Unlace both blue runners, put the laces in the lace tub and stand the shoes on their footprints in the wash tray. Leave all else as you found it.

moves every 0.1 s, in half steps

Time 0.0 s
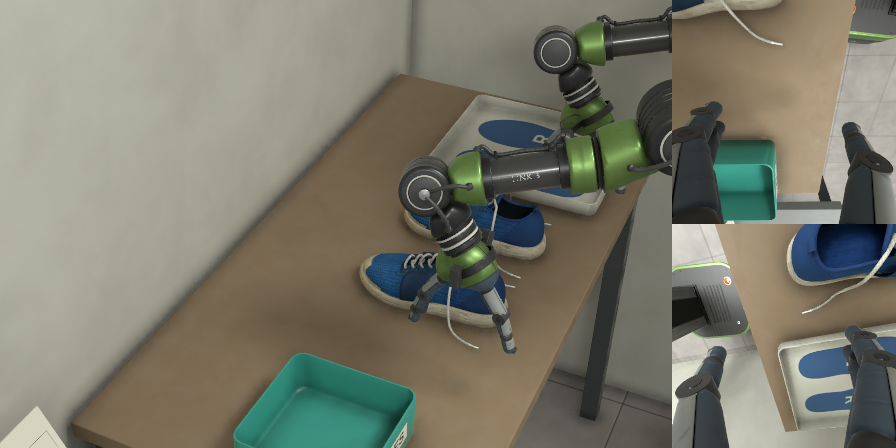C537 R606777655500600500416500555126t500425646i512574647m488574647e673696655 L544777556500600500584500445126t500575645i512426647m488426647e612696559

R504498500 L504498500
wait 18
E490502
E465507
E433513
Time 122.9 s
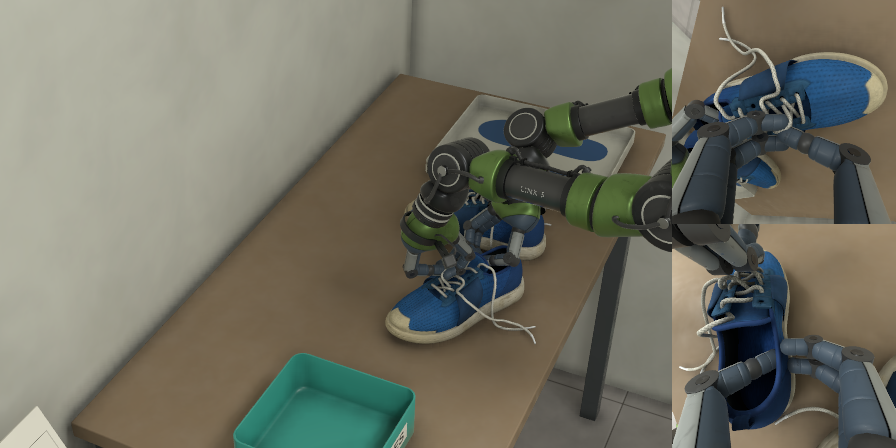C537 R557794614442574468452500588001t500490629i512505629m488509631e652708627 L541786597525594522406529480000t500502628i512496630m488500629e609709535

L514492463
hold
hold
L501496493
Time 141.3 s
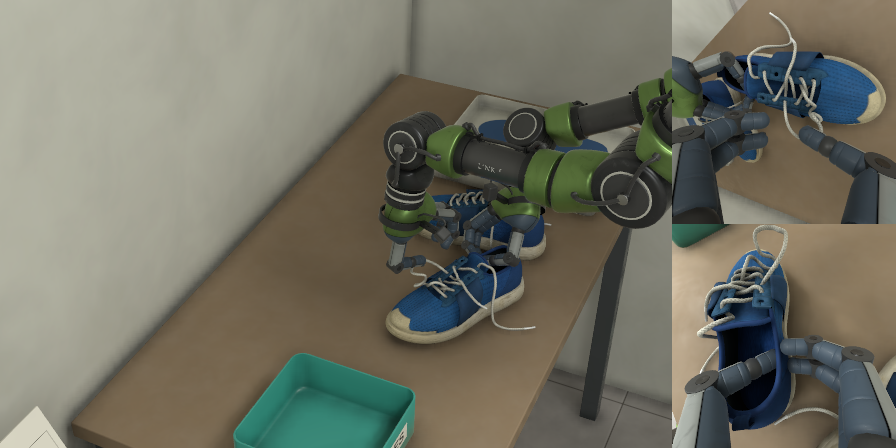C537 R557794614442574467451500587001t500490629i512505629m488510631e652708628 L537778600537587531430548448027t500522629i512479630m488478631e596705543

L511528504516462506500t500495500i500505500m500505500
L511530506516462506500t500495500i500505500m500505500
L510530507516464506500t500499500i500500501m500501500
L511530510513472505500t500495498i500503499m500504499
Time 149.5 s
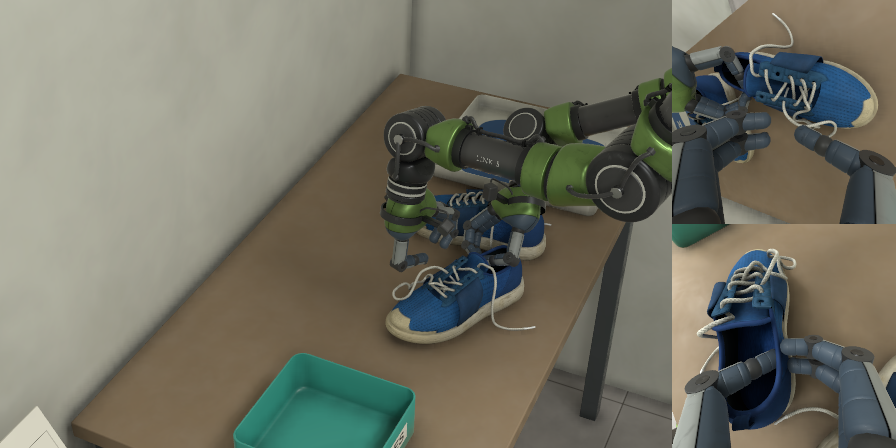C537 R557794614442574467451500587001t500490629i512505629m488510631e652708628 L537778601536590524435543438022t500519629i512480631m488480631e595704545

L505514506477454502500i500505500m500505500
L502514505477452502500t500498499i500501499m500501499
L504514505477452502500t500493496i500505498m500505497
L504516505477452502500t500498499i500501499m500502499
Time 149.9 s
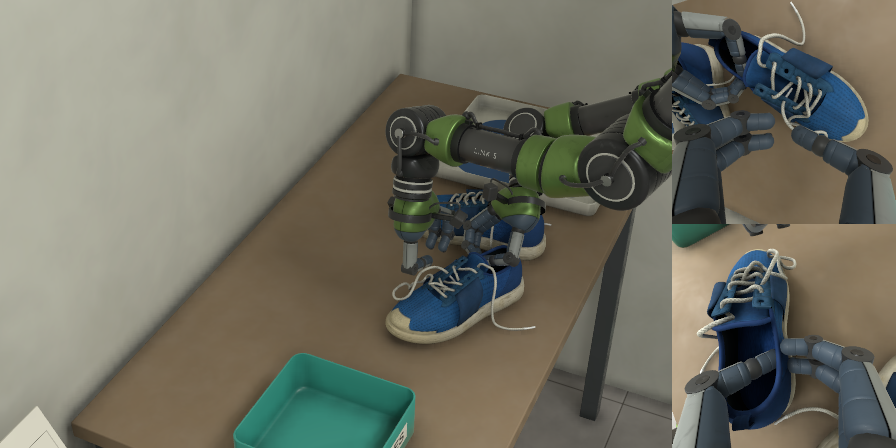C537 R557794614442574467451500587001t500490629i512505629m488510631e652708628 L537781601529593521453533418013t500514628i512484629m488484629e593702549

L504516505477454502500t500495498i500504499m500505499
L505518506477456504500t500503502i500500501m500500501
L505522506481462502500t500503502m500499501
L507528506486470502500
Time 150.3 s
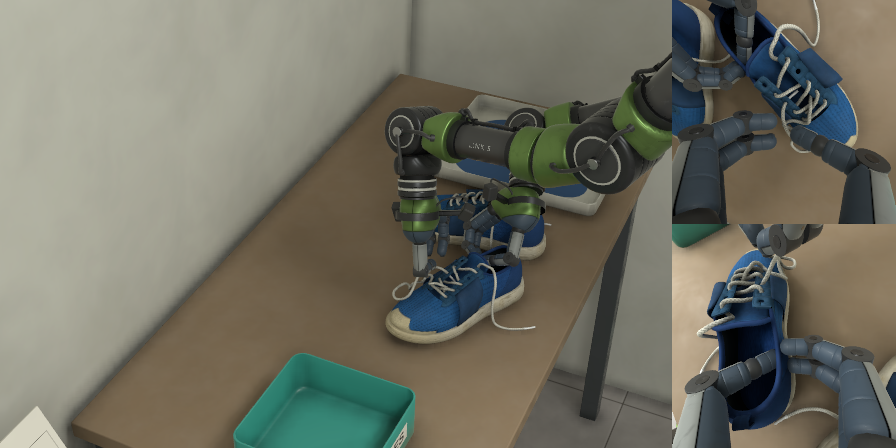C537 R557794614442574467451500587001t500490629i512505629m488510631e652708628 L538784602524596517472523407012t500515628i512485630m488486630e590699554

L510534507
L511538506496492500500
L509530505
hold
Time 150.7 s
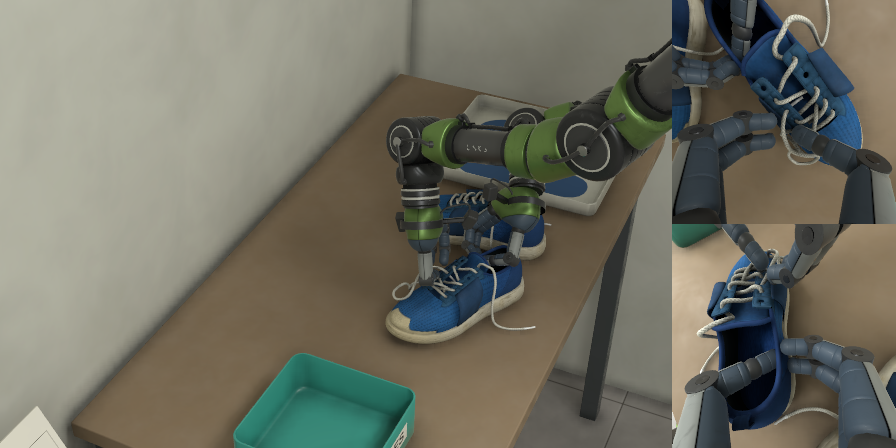C537 R557794614442574467451500587001t500490629i512505629m488510631e652708628 L539789603522596515479519404015t500516629i512485630m488485630e587697558

hold
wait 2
Lt500496500i500504500m500504500
Lt500495500
Li500504500m500504500
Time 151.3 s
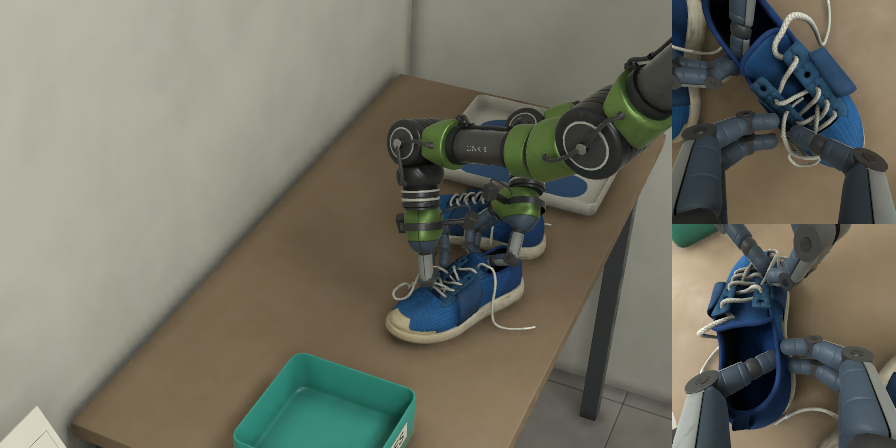C537 R557794614442574467451500587001t500490629i512505629m488510631e652708628 L539790603522596515479519404008t500513629i512488630m488488630e587696558

Lt500495500i500504500m500504500
Lt500495500i500504500m500504500
Lt500495500i500504500m500504500
Lt500495500i500505500m500504500
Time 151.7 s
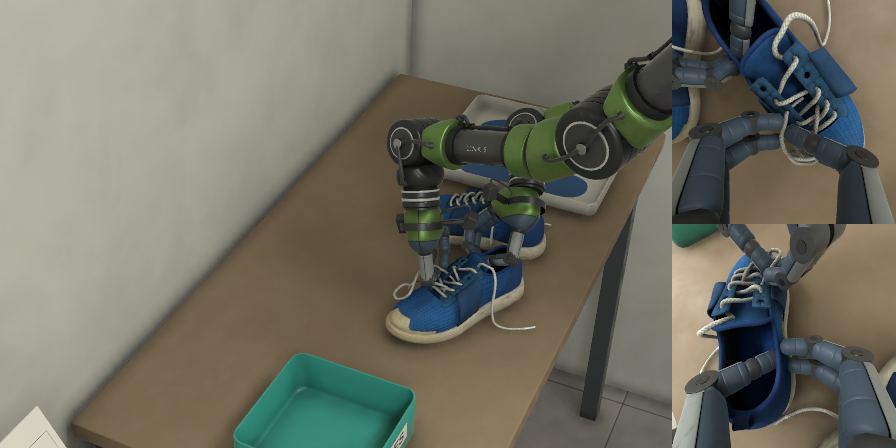C537 R557794614442574467451500587001t500490629i512505629m488510631e652708628 L539790603522596515479519404000t500508630i512491630m488492630e587696558

Lt500495500i500505500m500504500
Lt500495500i500505500m500505500
Lt500494499i500506499m500505500
Lt500499499i500501499m500505500
Lt500497498i500502499m500501499
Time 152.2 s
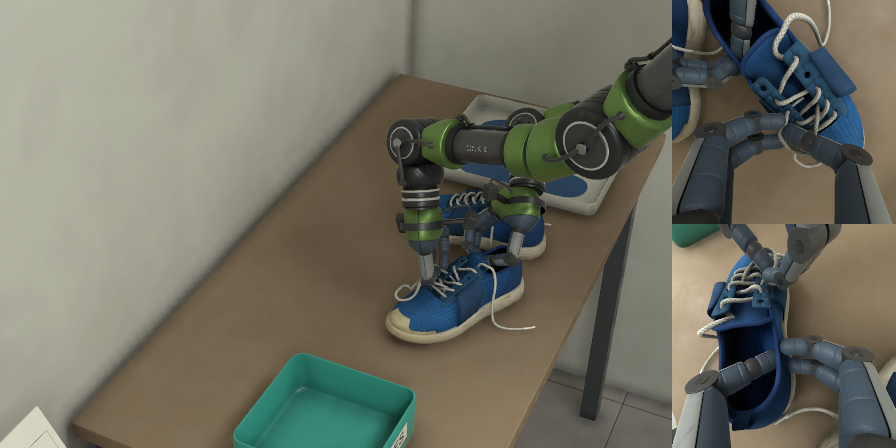C537 R557794614442574467451500587001t500490629i512505629m488510631e652708628 L539790603523596515479519404000t500506631i512493632m488496632e587696558

Lt500491493i500507496m500506496
Lt500486489i500511493m500509493
Lt500484487i500513492m500511492
hold
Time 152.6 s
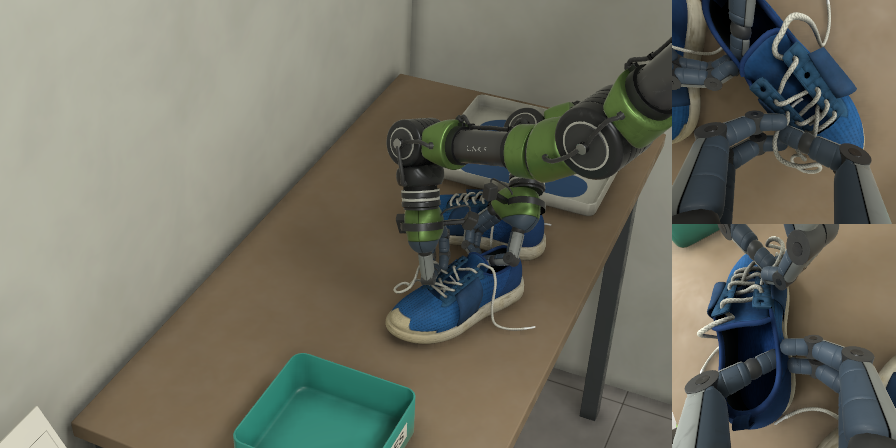C537 R557794614442574467451500587001t500490629i512505629m488510631e652708628 L539790603523596515479519404000t500502628i512495630m488498629e587696558

Li500512493
Lt500487490m500509495
hold
Lt500487490i500512493m500510494
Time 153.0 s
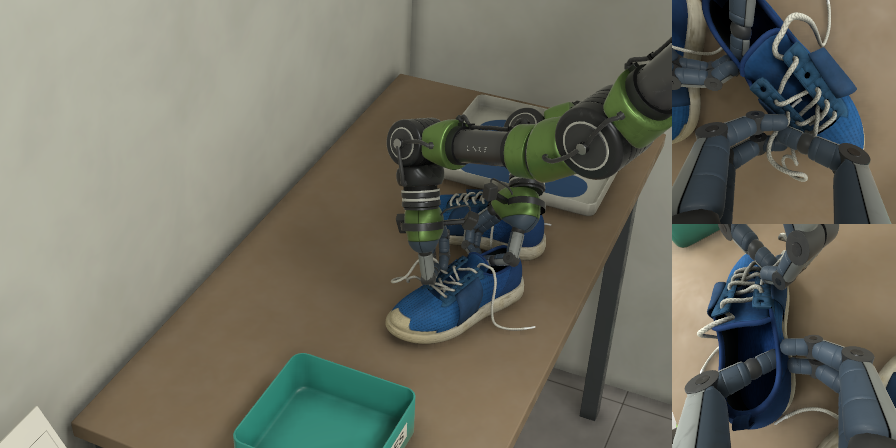C537 R557794614442574467451500587001t500490629i512505629m488510631e652708628 L539790603522596515479519404000t500501627i512495630m488498629e587696558

hold
L499496498
L497492499t500486489
L495484498
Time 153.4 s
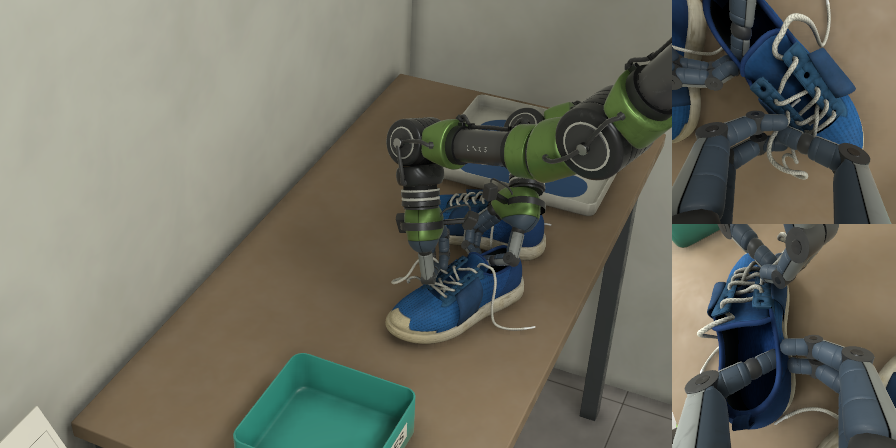C537 R557794614442574467451500587001t500490629i512505629m488510631e652708628 L539790603522596515479519404000t500501627i512495630m488498629e587696558

L492478497
L488468497
L486462498
L483454501
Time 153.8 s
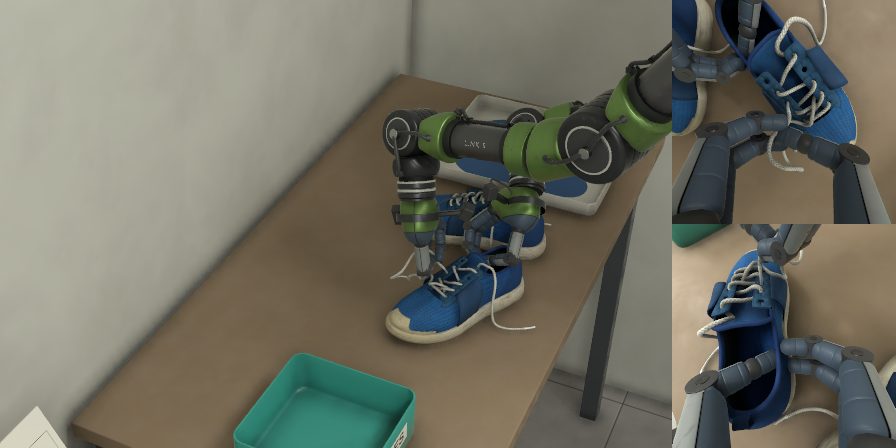C537 R557794614442574467451500587001t500490628i512505629m488510631e652708628 L537785603522596515479520404000t500501627i512495630m488498629e587697557

L480450505
L474444511
L471438518
L465436529
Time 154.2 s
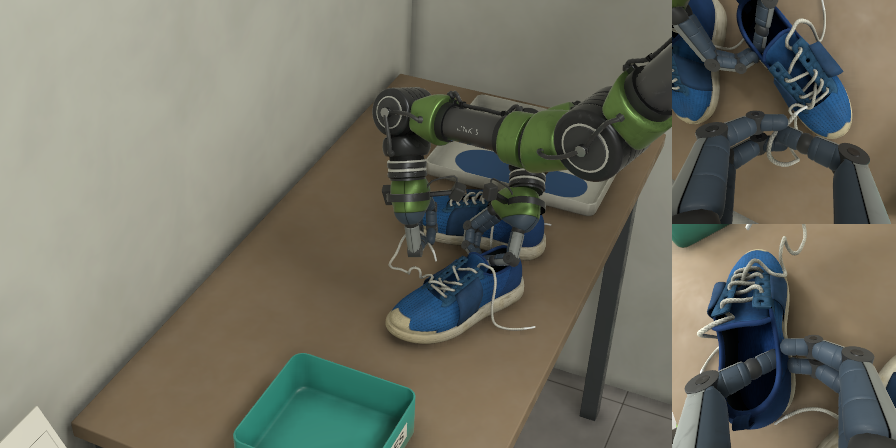C537 R557794614442574467451500587001t500490629i512505629m488510631e652708628 L533776605522596515479519404000t500501627i512495630m488498629e586696557

L464440536
L472456530
hold
hold
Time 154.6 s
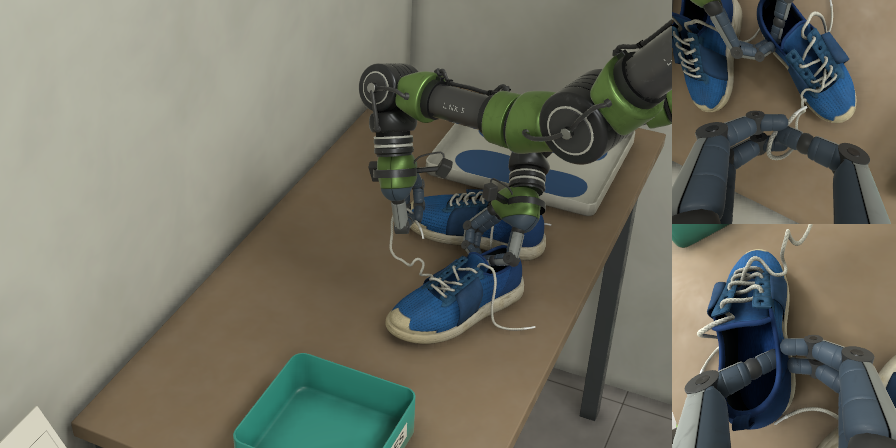C537 R557794614442574467451500587001t500490629i512505629m488510631e652708627 L528769609522596515479519404000t500501627i512495630m488498629e582692561

hold
hold
hold
L490512507509508509500
L479526516519516518500
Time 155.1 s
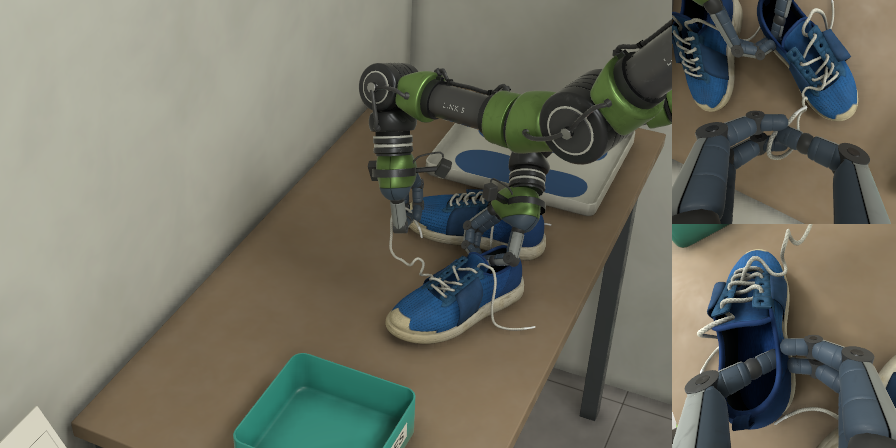C537 R557794614442574467451500587001t500490629i512505629m488510631e652708628 L528770610521596516477521405000t500501627i512495630m488498629e582692561

L472540526526522523500
L474546536529524526500
L485550544529526526500
L499556551527524525500
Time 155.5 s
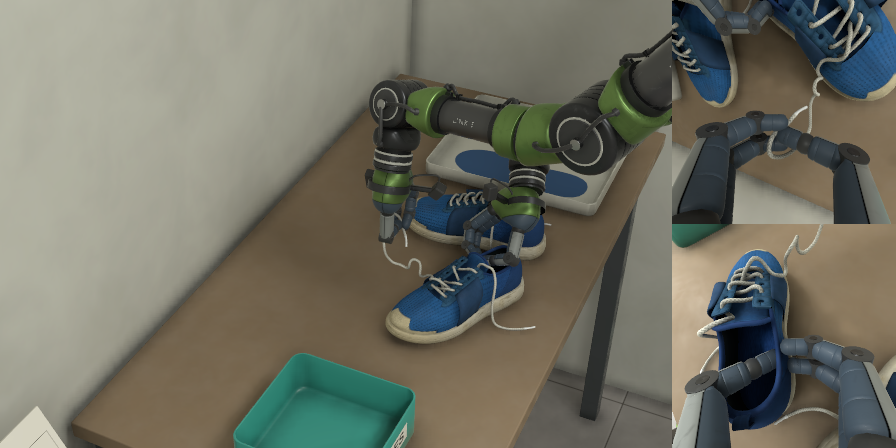C537 R557794614442574467451500587001t500490629i512505629m488510631e652708628 L524777616511595529461531413000t500501627i512495630m488498629e585695559

L517560558526522523500
L534562561523520522500
L554568561520518520500
L566566558518516516500
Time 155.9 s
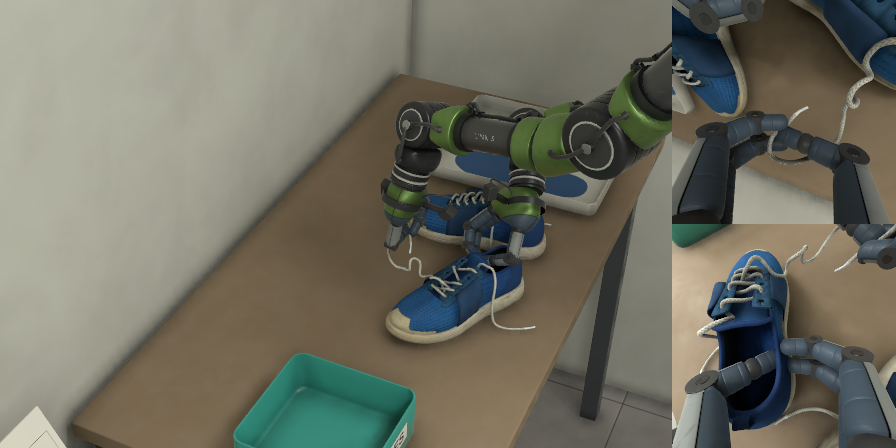C537 R557794614442574467451500587001t500490629i512505629m488510631e652708628 L529788626504592539448535422000t500501627i512495630m488498629e589697559

L554550542
L533528520507504506500
L512510508
hold
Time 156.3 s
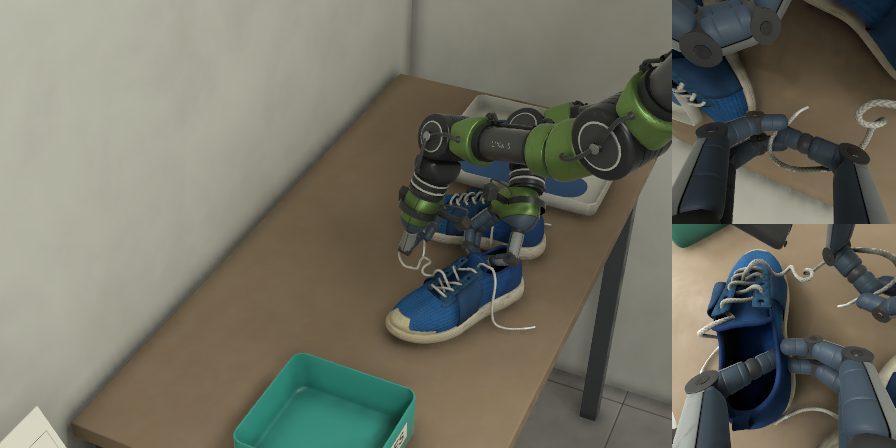C537 R557794614442574467451500587001t500490629i512505629m488510631e652708628 L534793630502590543445537425000t500501627i512495630m488498629e593698560

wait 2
Lt500490491i500510494m500507495
Lt500503498i500498498m500495499
Lt500518501i500488500m500482501
Lt500523502i500482501m500478502
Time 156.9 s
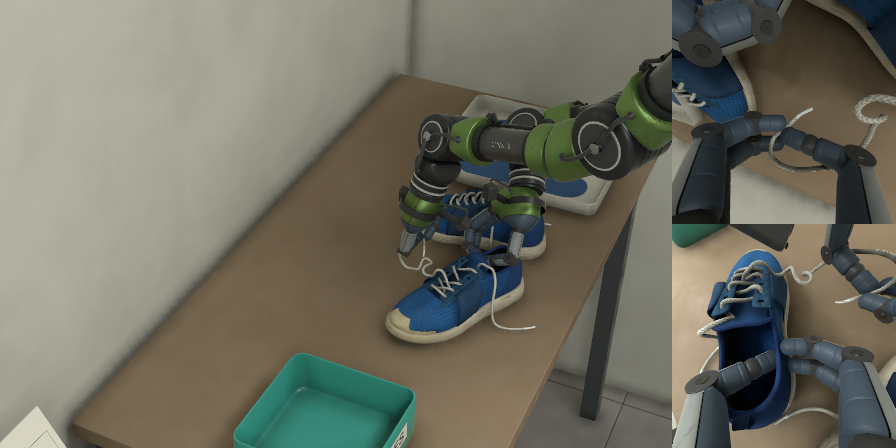C537 R557794614442574467451500587001t500490629i512505629m488510631e652708628 L534793630502590543445537425002t500509627i512490629m488490629e593698560

Lt500523503i500481502
Li500486501
Lt500506501i500494501
Lt500501500
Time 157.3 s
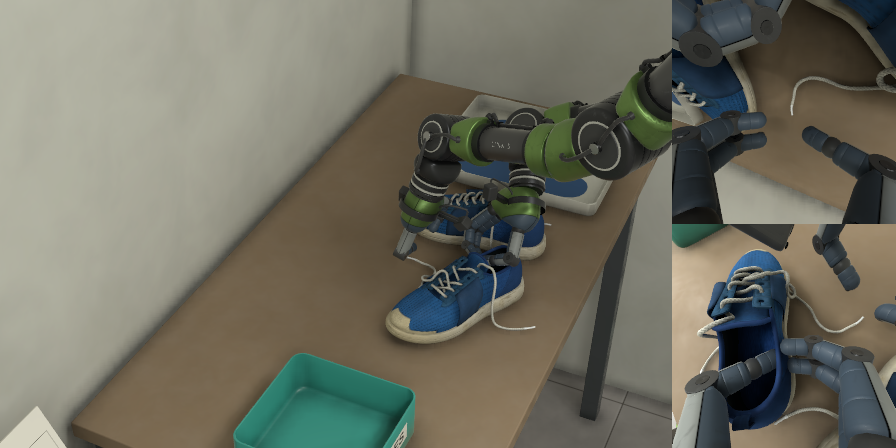C537 R557794614442574467451500587001t500490629i512505629m488510631e652708628 L534793630502590543445537425035t500527629i512475631m488475631e593698560

L502500499
L504498498
L505488498
L509472496500502500500
L508456483499506498500
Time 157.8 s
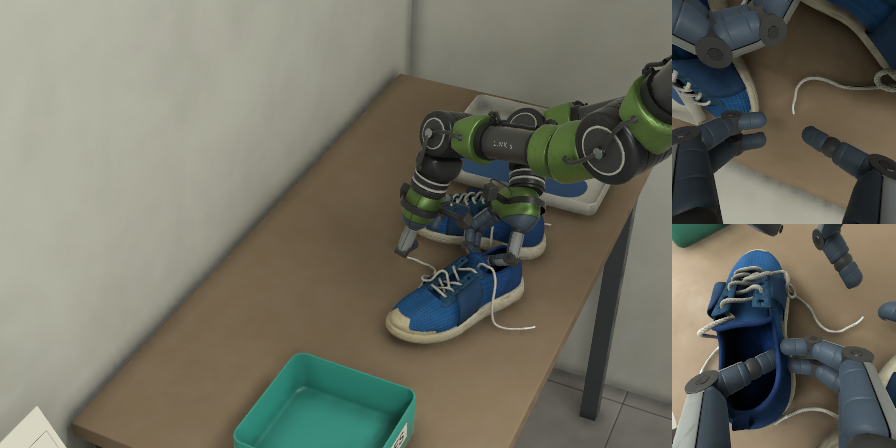C537 R557794614442574467451500587001t500490629i512505629m488510631e652708628 L535790630502590543444537425034t500526629i512475631m488475631e594699558

L503448463497514493500
L494448439494524487500
L485454419494534481500
L481466403492540477500
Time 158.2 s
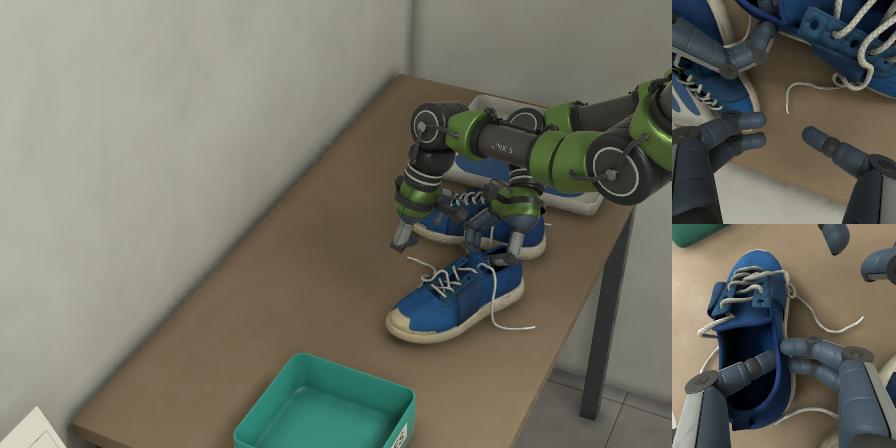C537 R557794614442574467451500587001t500490629i512505629m488510631e652708628 L534782620514591539438539432034t500526629i512475631m488475631e596702552

L478476393491544475500
L478486387489546476500
L478492383489546474500
L480494402491538480500
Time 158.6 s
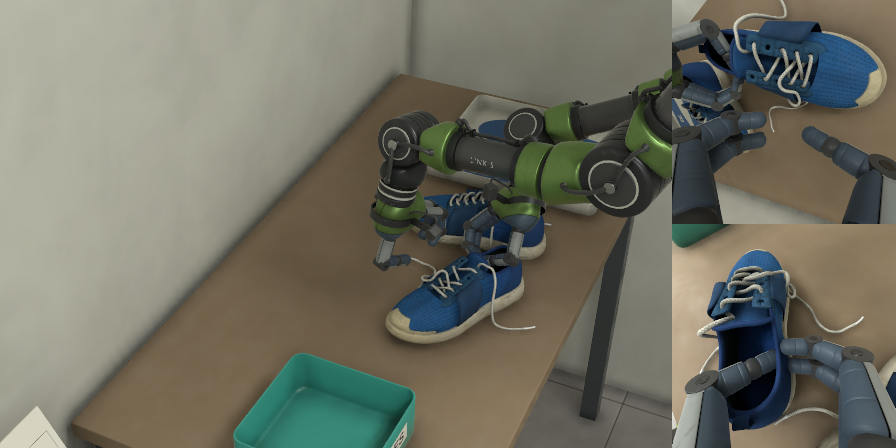C537 R557794614442574467451500587001t500490628i512505629m488510631e652708628 L531780602535589528428545447034t500526629i512475631m488475631e593703546

L486496436
L495498469497512493500
hold
hold
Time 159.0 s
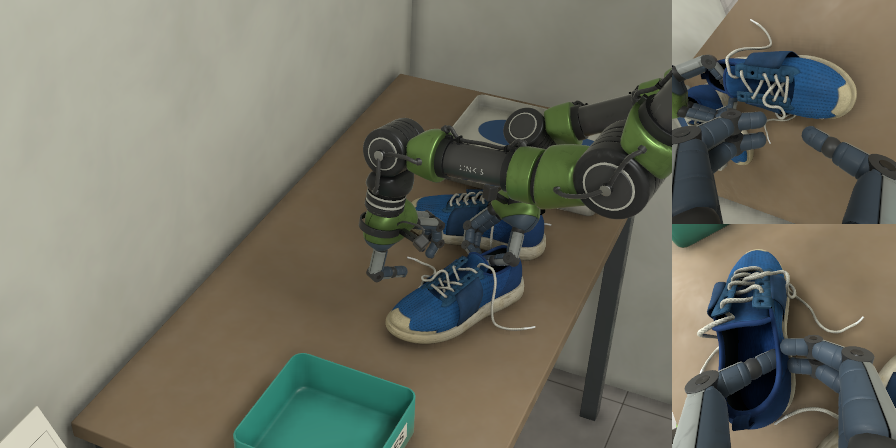C537 R557794614442574467451500587001t500490628i512505629m488510631e652708628 L530780596541588524426547451034t500526629i512475631m488475631e590702545

hold
L522524490497500508500t500496500i500505500m500504500
L543546483495500513500t500488500i500512500m500512500
L553562481493500514500
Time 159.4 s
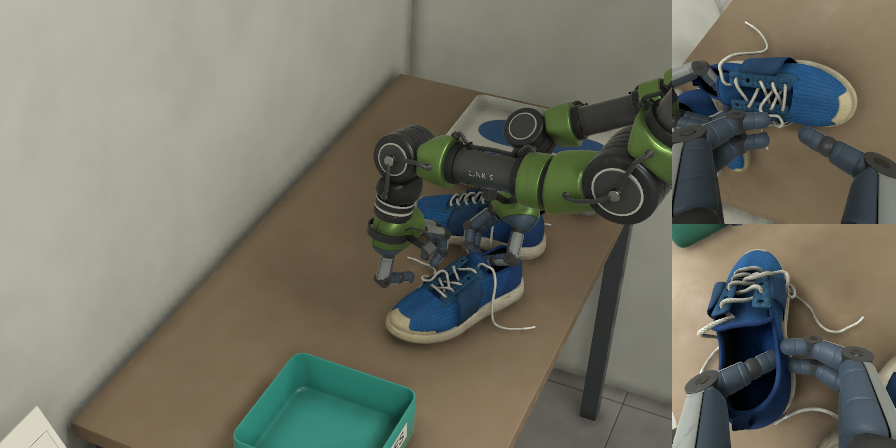C537 R557794614442574467451500587001t500490628i512505629m488510631e652708628 L533784595537590522425543451022t500520629i512481631m488481631e593704544

L546560486494500511500t500496498i500504498m500503498
L535554495t500498500i500503499m500502500
L525546502t500496498i500504498m500503499
L515530504t500489495i500508497m500509497
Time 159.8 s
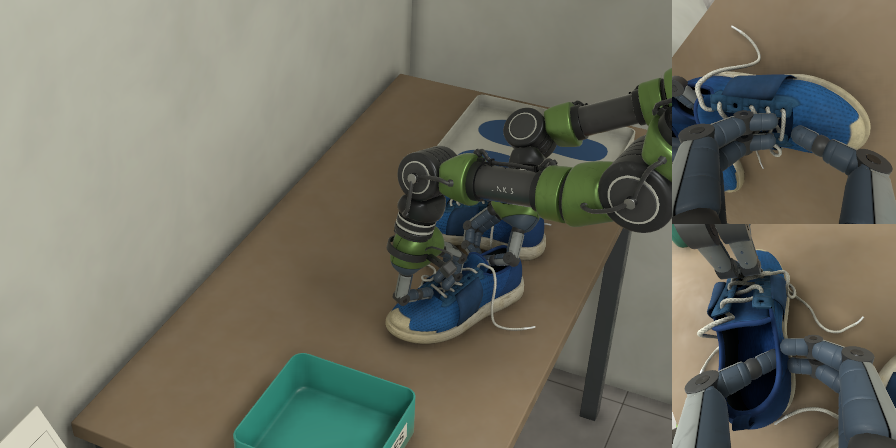C537 R557794614442574467451500587001t500490628i512505629m488510631e652708628 L539792594534592520423540450014t500516628i512486630m488485630e598706542

L508516503t500499500i500501500m500501500
Lt500496498i500505499m500505499
Lt500504503i500498502m500498502
Lt500497500i500501501m500502501
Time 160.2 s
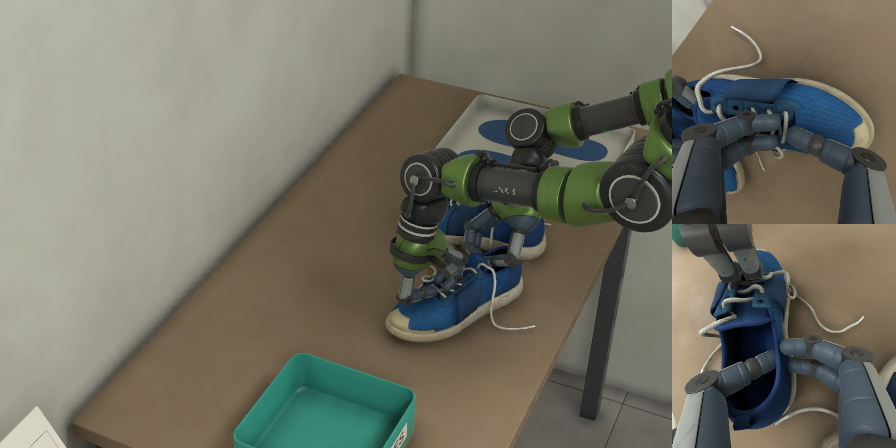C537 R557794614441574468451500587000t500490628i512505629m488510631e652708628 L539793594534592521423540450007t500511627i512488628m488487628e598706542

Lt500494497i500504499m500505499
Lt500493496i500505499
Lt500505503i500499503m500500503
Lt500502505i500496504m500497503
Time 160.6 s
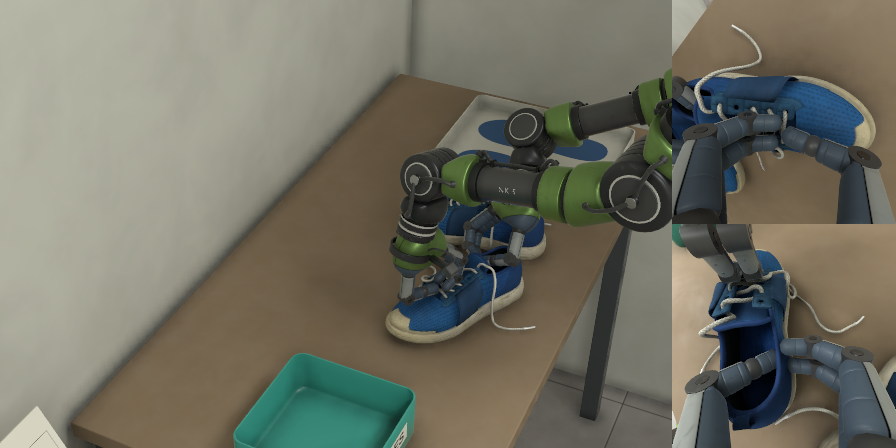C537 R557794614442574467452500587000t500490628i512505629m488510631e651708628 L539793594534592521423540450001t500507625i512489627m488487628e598706542

Lt500500505i500496503
L502510499t500497502
Lt500496501
Lt500495500
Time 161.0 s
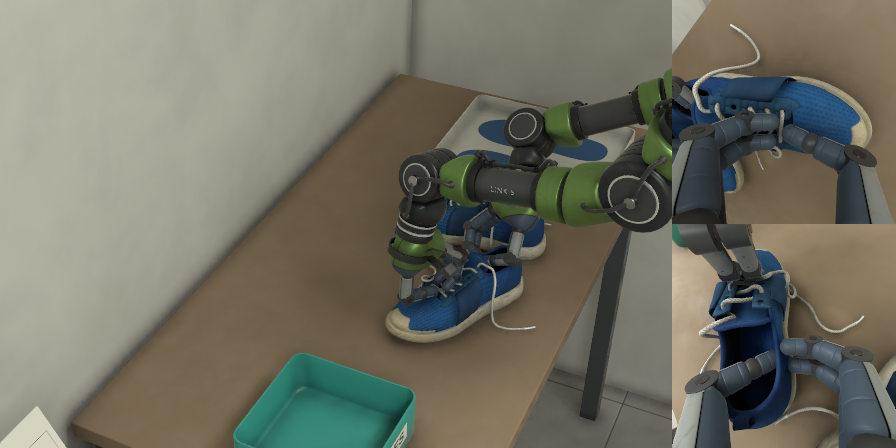C537 R557794614442575467452501587001t500490628i512505629m488510631e651708628 L539793594534592521423540450003t500506629i512487629m488485629e598706542

Lt500495500i500498502
Lt500498498i500500501m500501501
Lt500493494i500505499m500506499
Lt500488489i500510496m500511496
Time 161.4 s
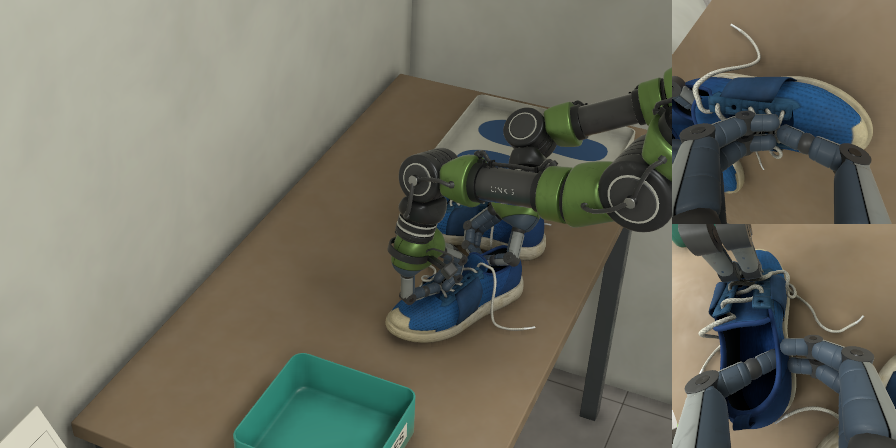C537 R557794615442575467452501587001t500490629i512505629m488510631e651708628 L539793594534592521423540450000t500500626i512488628m488486628e598706542

Lt500487489i500512495m500512495
Lt500491493i500510496
Lt500492494i500510497
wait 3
L499506498m500510496
L498504496
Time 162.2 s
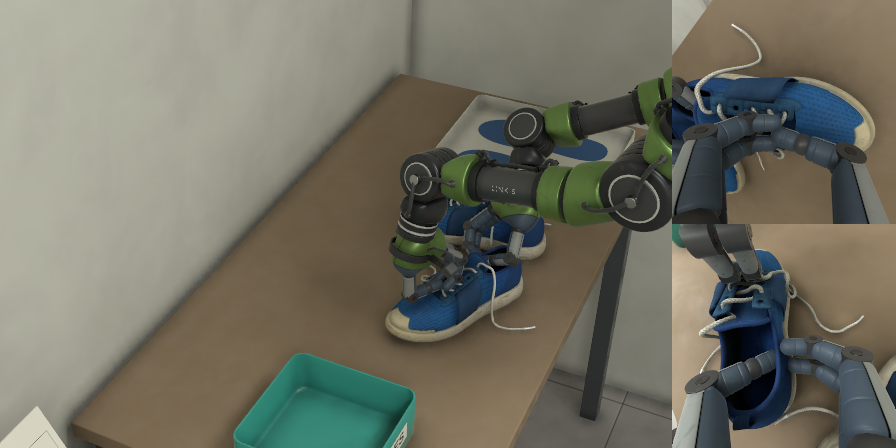C537 R557794615442575467452501588001t500490629i512505629m488510631e651708628 L539792594534592521423540450000t500497624i512489628m488488628e598706542

L498502496
Li500511496m500510496
Lt500491493
Lm500510496
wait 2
Li500511495
L500502496m500510495
L500500496t500490492
L499498494
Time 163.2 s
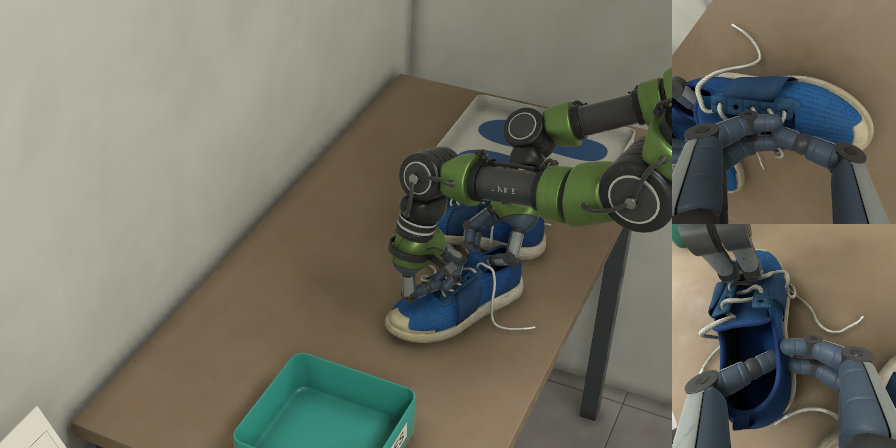C537 R557794615442574467452501587001t500490628i512505629m488510631e651708628 L539792594534592521423539450000t500497625i512490628m488489628e599706542

L499494494m500510495
L499492494i500511495
L499488494m500511495
L499484494i500511494
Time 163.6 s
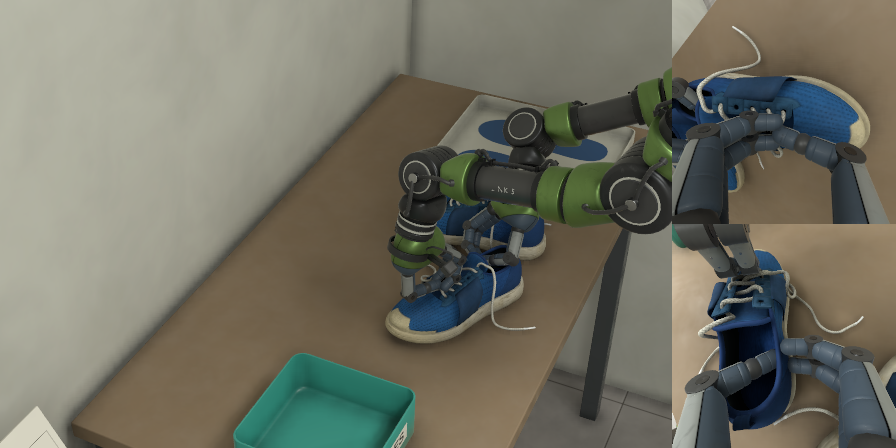C537 R557794615442574467451501587001t500490628i512505629m488510631e652708628 L539791593534592520423539450000t500498626i512490629m488490629e599706541

L499480492t500489491i500512494
L499478492t500488491
L499482492
Li500512493m500511493
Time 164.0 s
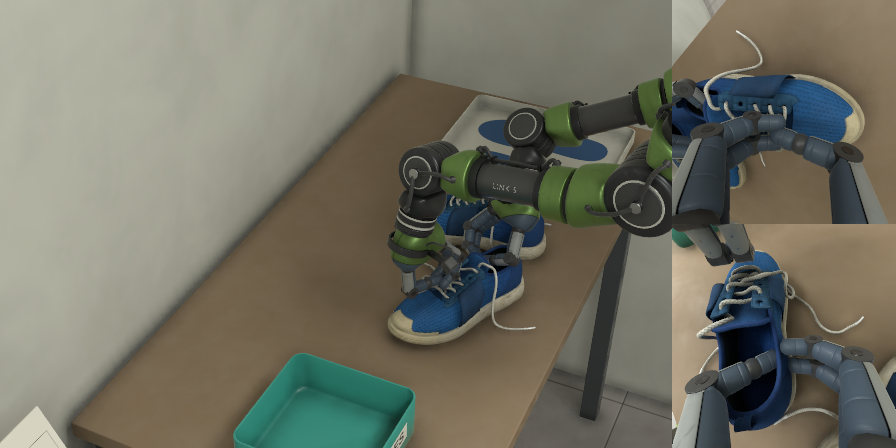C537 R557794614442574467451500587000t500490628i512505629m488510631e652708628 L539789592534592520423539450000t500495625i512493629m488492629e600706540

hold
Lt500491493
Li500510495
Lt500498496i500507496m500507496
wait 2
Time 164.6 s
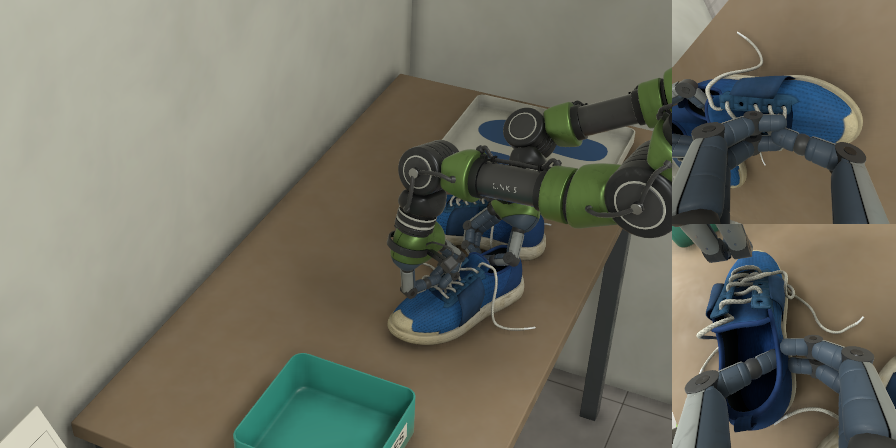C537 R557794614442574467451500587000t500490628i512505629m488510631e652708628 L538788592534592520423539450000t500497624i512494628m488494628e600706540

Lt500495495i500508496m500508496
Lt500498497i500505497m500504497
Lt500510501i500495500m500495500
Lt500520504i500483503m500484503
Lt500524505m500484503
Lt500522504i500483502m500484502
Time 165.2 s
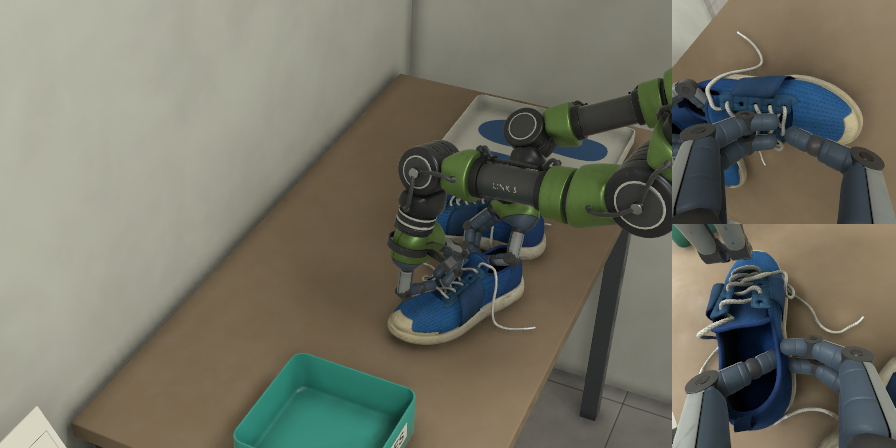C537 R557794614442574467451500587000t500490628i512505629m488510631e652708628 L538788592534592520423539450006t500509626i512487629m488486629e600706540

Li500491501
Lm500495500
hold
L501500502t500500501
L502500504
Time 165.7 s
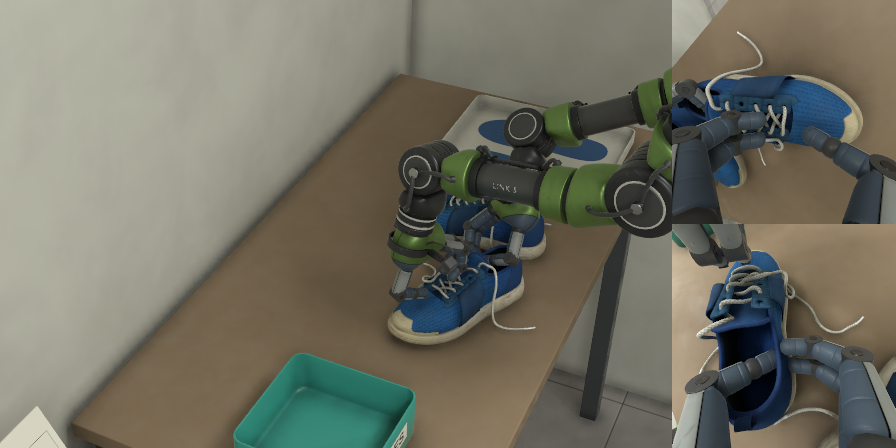C537 R557794614442574467451500587000t500490628i512505629m488510631e652708628 L538788592534592520423539450035t500527629i512475631m488475631e600706540

L502490505t500499500
L502472504
L484458507503498497500
L453450517508494488500
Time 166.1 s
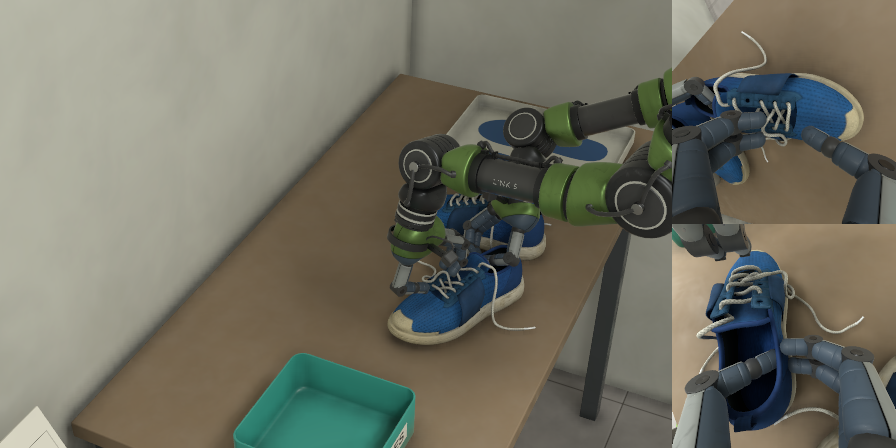C537 R557794614442574467451500587000t500490628i512505629m488510631e652708628 L538785593534592521423540450034t500526629i512475631m488475631e600706540

L440458518509494485500
L454472514
L476486506504498494500
hold
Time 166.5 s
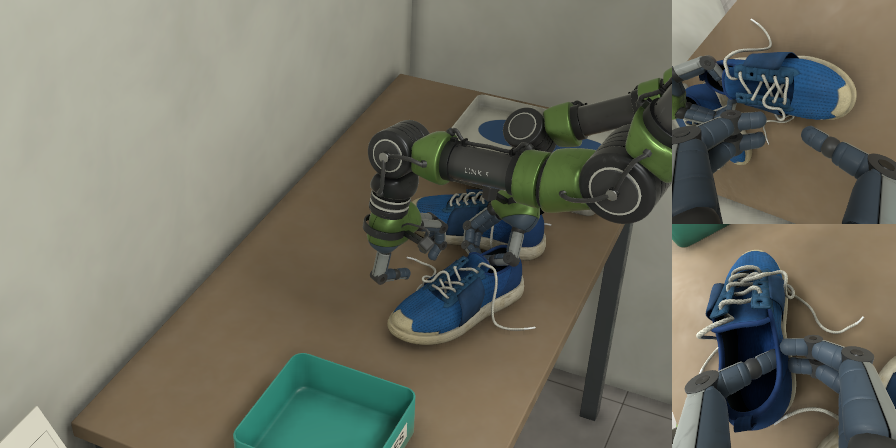C537 R557794614442574467451500587000t500490628i512505629m488510631e652708628 L531780595539589525427546449034t500526629i512475631m488475631e592703544

hold
hold
L522526490499500503500t500496500i500505500m500504500
L543550483498500505500t500488500i500512500m500512500
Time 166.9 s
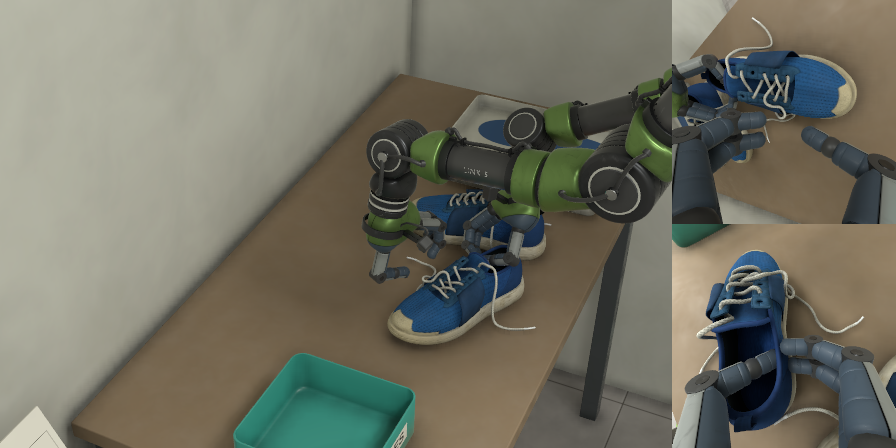C537 R557794614442574467451500587000t500490628i512505629m488510631e652708628 L531780595539588526427547449033t500525629i512475631m488475631e592703544

L554564482496500506500m500512500
L548560489t500496498i500504498m500504498
L534552498t500498500i500503499m500502499
L523544503t500496498i500504498m500503498
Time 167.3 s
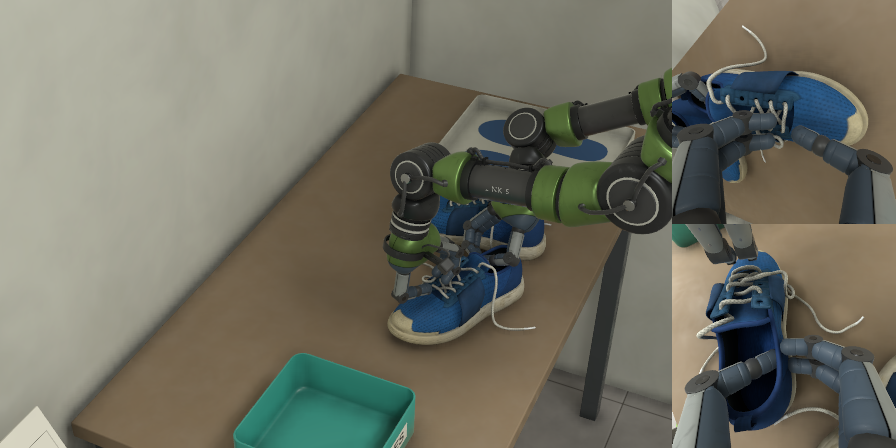C537 R557794614442574467451500587000t500490628i512505629m488510631e652708628 L538790593537590524426544449015t500516628i512484630m488484630e598706541

L513530505t500489495i500508497m500508497
Lt500499500i500501500m500500501
Lt500496498i500505499m500504499
Lt500497499i500505499m500505499
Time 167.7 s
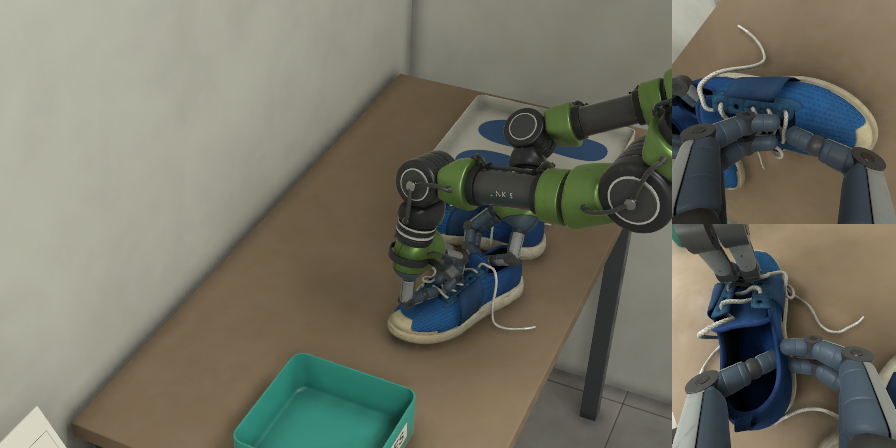C537 R557794614442574467451500587000t500490628i512505629m488510631e651708628 L540793594537590524426544449007t500511627i512488628m488487628e598706541

L503508501t500497499i500504500m500504500
hold
hold
Lt500501501i500502501m500502501
Lt500498499i500504500m500504500
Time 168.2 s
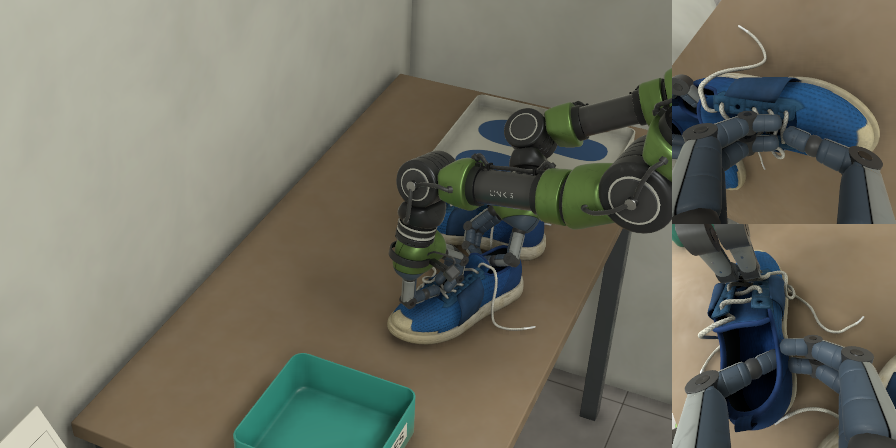C537 R557794614442574468451500587000t500490628i512505629m488510631e651708628 L540793594537590524426544449002t500508626i512489628m488488628e598706541

Lt500493495i500509497m500508497
Lt500490493i500511496m500511496
Li500511496
Lt500494498i500509497m500510497
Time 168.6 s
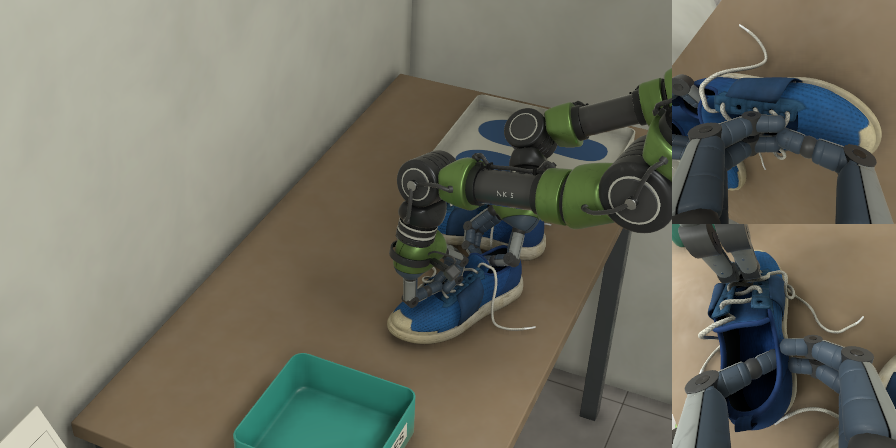C537 R557794614442574468452500587000t500490628i512505629m488510631e651708628 L540793594537590524426544449000t500502622i512493627m488491627e598706542

Li500509497
Lm500510497
Lt500494496i500510496
L499506498t500494496i500511496m500510496
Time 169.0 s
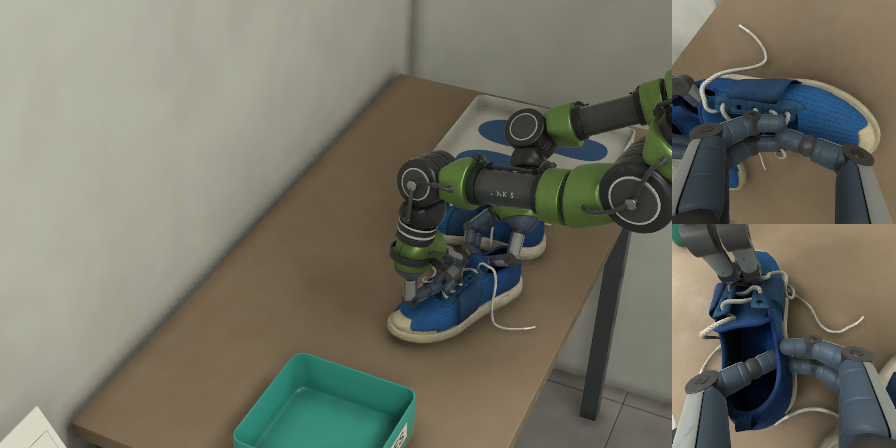C537 R557794614441574468452500587000t500490628i512505629m488510631e651708628 L540792594537590524426544449000t500501623i512493628m488492628e598706542

L498504496
Lm500510496
L498504496t500493496i500511495m500510496
hold
Lt500492495m500510495
Li500512494m500511494
Lt500492494
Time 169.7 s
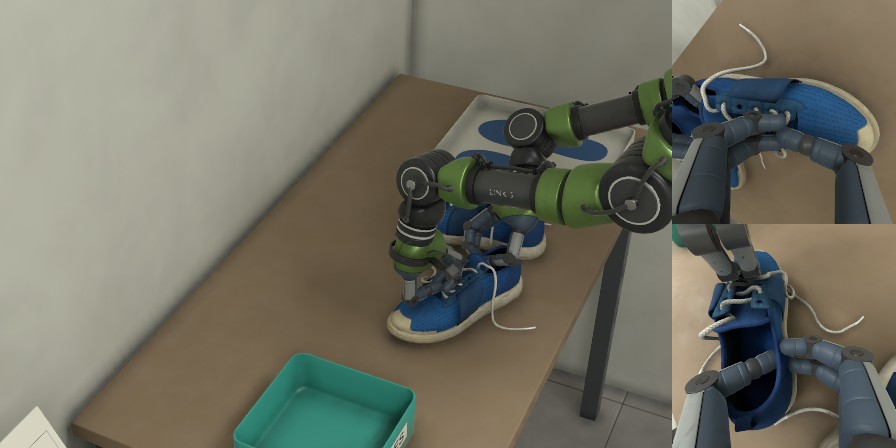C537 R557794614442574467452500588001t500490628i512505629m488510631e651708628 L540792594537590524426544449000t500501624i512493629m488494628e598706541

hold
L498504496
L498502496m500511495
L498500495
L499496494t500491494
L499494494i500512493
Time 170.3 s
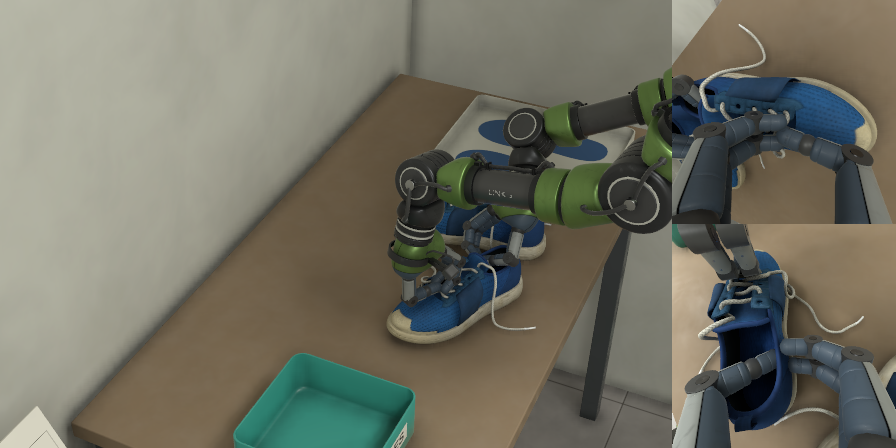C537 R557794615442575467452501587000t500490628i512505629m488510631e651708628 L540792593537590524426544449000t500502625i512494629m488495629e598706541

L499490494i500512493m500511494
L499486494t500490493i500512493
L499482494m500511493
L499480492t500489492i500513492
